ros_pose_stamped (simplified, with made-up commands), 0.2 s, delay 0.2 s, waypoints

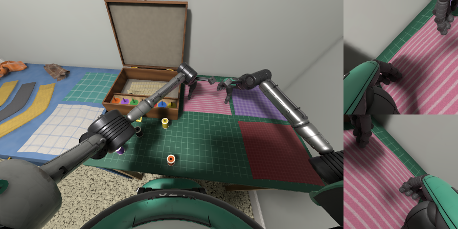R 589 -287 15, 1 3 -100, 99 15 1, 85, tips 15 -3 125, 21 96 125, 4 97 126, -13 97 122, -28 97 106. L 613 -114 15, 1 -2 -100, -94 34 -1, 85, tips 15 4 125, 21 -96 125, 4 -97 126, -12 -97 122, -28 -98 106. Base. Head 0 48. Camera 132 0 483, 57 0 -82, 0 -100 0
right_pose: {position: {x: 0.5887, y: -0.2866, z: 0.0150}, orientation: {x: -0.653, y: -0.757, z: -0.013, w: 0.004}}
right_gripper: {position: 0.0849}
right_thumb: {thumb_x: 0.0147, thumb_y: -0.0032, thumb_z: 0.1247}
right_index: {index_x: 0.0215, index_y: 0.0961, index_z: 0.1255}
right_middle: {middle_x: 0.0042, middle_y: 0.0972, middle_z: 0.1257}
right_ring: {ring_x: -0.0129, ring_y: 0.0973, ring_z: 0.1216}
right_little: {little_x: -0.0279, little_y: 0.0974, little_z: 0.1060}
left_pose: {position: {x: 0.6131, y: -0.1136, z: 0.0149}, orientation: {x: 0.575, y: -0.818, z: 0.010, w: 0.004}}
left_gripper: {position: 0.0852}
left_thumb: {thumb_x: 0.0147, thumb_y: 0.0036, thumb_z: 0.1245}
left_index: {index_x: 0.0211, index_y: -0.0964, index_z: 0.1255}
left_middle: {middle_x: 0.0040, middle_y: -0.0969, middle_z: 0.1256}
left_ring: {ring_x: -0.0125, ring_y: -0.0969, ring_z: 0.1218}
left_little: {little_x: -0.0277, little_y: -0.0977, little_z: 0.1057}
base: {forward: 0.0000, left: 0.0000, turn_left: 0.000}
head: {pan: 0.000, tilt: 0.839}

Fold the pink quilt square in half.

right_pose: {position: {x: 0.5887, y: -0.2866, z: 0.0110}, orientation: {x: -0.653, y: -0.758, z: -0.012, w: 0.005}}
right_thumb: {thumb_x: 0.0157, thumb_y: -0.0033, thumb_z: 0.1237}
right_index: {index_x: 0.0214, index_y: 0.0959, index_z: 0.1253}
right_middle: {middle_x: 0.0042, middle_y: 0.0962, middle_z: 0.1247}
right_ring: {ring_x: -0.0128, ring_y: 0.0975, ring_z: 0.1216}
right_little: {little_x: -0.0278, little_y: 0.0971, little_z: 0.1061}
left_pose: {position: {x: 0.6131, y: -0.1136, z: 0.0109}, orientation: {x: 0.575, y: -0.818, z: 0.008, w: 0.006}}
left_gripper: {position: 0.0849}
left_thumb: {thumb_x: 0.0148, thumb_y: 0.0035, thumb_z: 0.1246}
left_index: {index_x: 0.0210, index_y: -0.0962, index_z: 0.1253}
left_middle: {middle_x: 0.0041, middle_y: -0.0964, middle_z: 0.1256}
left_ring: {ring_x: -0.0124, ring_y: -0.0968, ring_z: 0.1217}
left_little: {little_x: -0.0276, little_y: -0.0981, little_z: 0.1053}
base: {forward: 0.0001, left: 0.0002, turn_left: 0.000}
head: {pan: -0.009, tilt: 0.839}
